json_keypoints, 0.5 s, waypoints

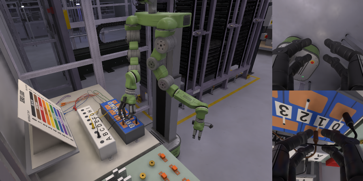R 482 286 958, 39 16 -91, -37 93 0, 14, tips 18 -15 147, 18 14 147, -18 16 147, -18 -16 147. L 4 490 670, 0 1 -100, 89 46 0, 24, tips 18 20 146, 18 -20 147, -18 -20 147, -18 20 147. Base. Camera 837 1002 1586, -46 -74 -49, -83 56 -6
{"right": {"points": [435.3, 267.1, 1066.8, 488.2, 270.1, 957.9, 475.8, 301.3, 957.9], "thumb": [18.4, -15.1, 146.8], "index": [18.4, 14.5, 146.9], "middle": [-18.4, 15.7, 146.6], "ring": [-18.4, -15.9, 146.6]}, "left": {"points": [4.2, 489.3, 789.6, 23.3, 500.2, 669.7, -15.3, 480.0, 669.6], "thumb": [18.5, 19.8, 146.5], "index": [18.4, -19.7, 146.6], "middle": [-18.4, -19.8, 146.6], "ring": [-18.4, 19.7, 146.6]}, "base": [0.0, 0.0, 0.000]}

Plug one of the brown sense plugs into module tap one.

{"right": {"points": [462.9, 302.8, 1138.7, 491.7, 283.7, 1022.5, 493.7, 318.5, 1022.5], "thumb": [18.4, -15.0, 146.9], "index": [18.4, 15.7, 147.0], "middle": [-18.4, 15.8, 146.8], "ring": [-18.4, -15.9, 146.7]}, "left": {"points": [4.0, 489.5, 789.1, 23.0, 500.3, 669.1, -15.3, 480.2, 669.0], "index": [18.4, -19.6, 146.6], "middle": [-18.4, -19.7, 146.5], "ring": [-18.4, 19.4, 146.5]}, "base": [0.0, -0.1, 0.000]}
